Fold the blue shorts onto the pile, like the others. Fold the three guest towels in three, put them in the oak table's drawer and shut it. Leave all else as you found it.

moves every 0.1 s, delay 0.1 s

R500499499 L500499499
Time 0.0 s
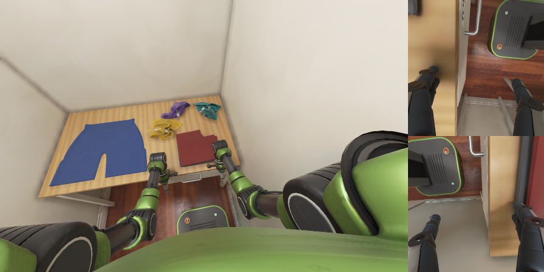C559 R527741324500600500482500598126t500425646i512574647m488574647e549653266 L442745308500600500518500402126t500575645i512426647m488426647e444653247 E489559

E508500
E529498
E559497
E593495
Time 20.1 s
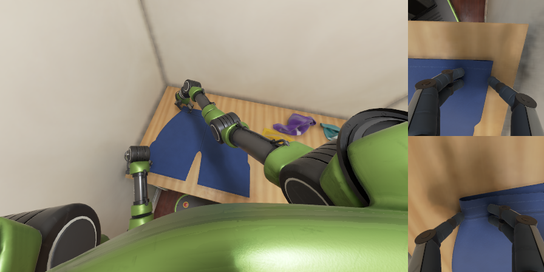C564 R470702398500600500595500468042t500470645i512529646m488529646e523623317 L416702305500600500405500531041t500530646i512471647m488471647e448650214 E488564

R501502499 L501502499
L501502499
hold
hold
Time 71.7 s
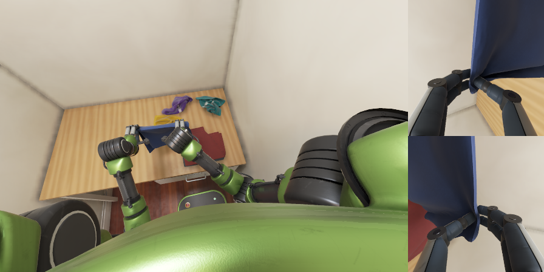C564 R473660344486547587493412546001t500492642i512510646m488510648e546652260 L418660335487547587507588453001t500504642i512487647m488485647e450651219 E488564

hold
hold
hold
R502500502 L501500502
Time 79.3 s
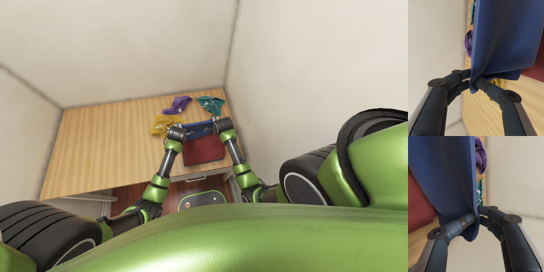C564 R518698371483557581488418556001t500492642i512510646m488510648e553652255 L464698359483557581512582444001t500504642i512487647m488485647e447652241 E488564

R507528468497500499500 L507527467497500499500
R507528468 L506527468
R507528468497500499500 L506528467497500499500
R507528467 L506528468
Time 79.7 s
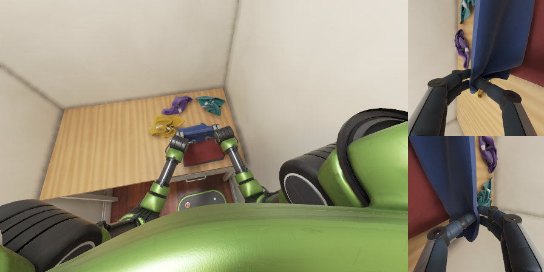C564 R520707361483559579488419558001t500492642i512510646m488510648e556652247 L466707349483559579512581442001t500504642i512487647m488485647e445652234 E488564

R507528468497500499500 L506529468497500499500
R507528468 L506529468
R507529468497500500500 L506529468497500499500
R507528468 L507529467
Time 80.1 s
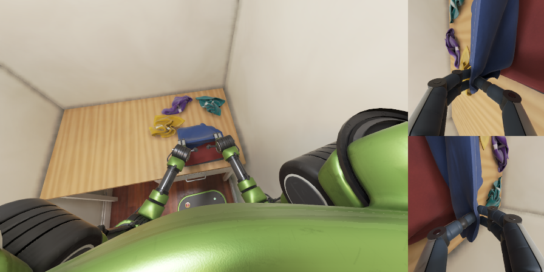C564 R522717350484562577487421561001t500492642i512510646m488510648e559651239 L468717338484562577513579440001t500504642i512487647m488485647e442652228 E488564

R507528468497500500500 L507528467497500499500
R508526467 L507527466497500500500
R508525466497500499500 L507526465497500500500
R508523466497500499500 L507524465497500499500
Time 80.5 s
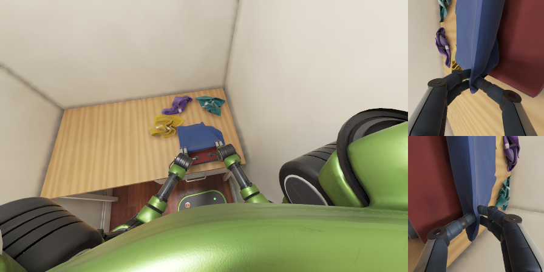C564 R524726340484564575487423563001t500492642i512509646m488510648e562649234 L471726328484564575513577437001t500504642i512487647m488485647e440652223 E488564

R507520468497500499500 L506521468497500499500
R506516473 L505517472497500499500
R504511480498500500500 L504512479
R503507486 L502508485
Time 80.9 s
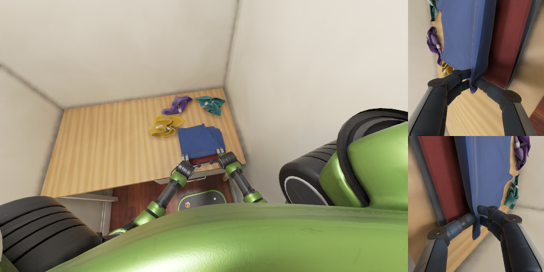C564 R526731332485566574486425565001t500492642i512509646m488510648e564648230 L472731320484566574514575436001t500504642i512487647m488485647e437651221 E488564

L501504491
R501502496
L500500498499500500500
hold
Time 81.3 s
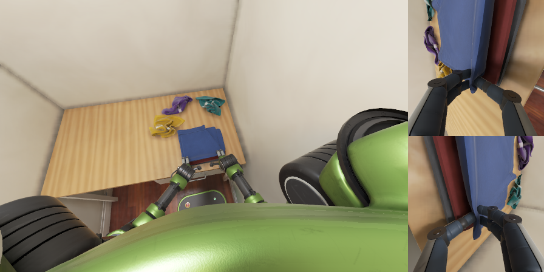C564 R527733330484567573486426565001t500492642i512509646m488510648e565647229 L473733317484566573514575435001t500504642i512487647m488485647e436651220 E488564

hold
R500499499
L500500498
R501499497 L500500496
R501499494 L500500494
